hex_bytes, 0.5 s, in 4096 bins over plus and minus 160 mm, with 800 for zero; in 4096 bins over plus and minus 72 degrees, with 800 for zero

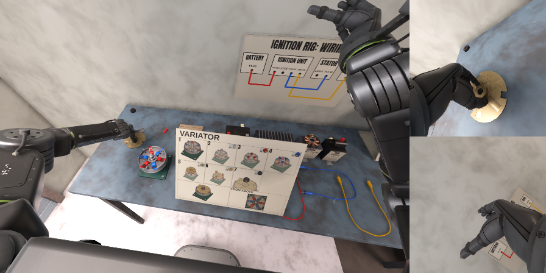R 239 86 386, -51 -17 84, 86 -4 51, 81, tips 13 -10 103, 18 89 104, 3 90 105, -11 90 102, -24 88 86. L -362 658 511, 0 100 0, 37 0 -93, 18, tips 12 -18 105, 12 -60 105, 6 -37 62, -8 -34 56, -18 -33 50. Base. Camera 674, 0 78 62, 100 0 0

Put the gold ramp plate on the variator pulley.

80080080080080080000080080080080080080080080080080080080080080080080781974C80980581CFFF81E6E97A782D90F7A58057FF7CD8018017D680C7F37DD800800800
